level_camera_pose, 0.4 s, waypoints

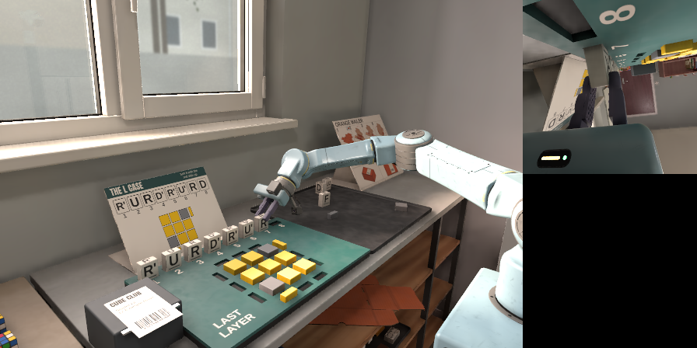R 15 384 962, -51 65 -57, 74 0 -67, 18. Camera 445, 0 26 96, 100 -1 0
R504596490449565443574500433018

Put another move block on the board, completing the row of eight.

R504596490449565443574500433033
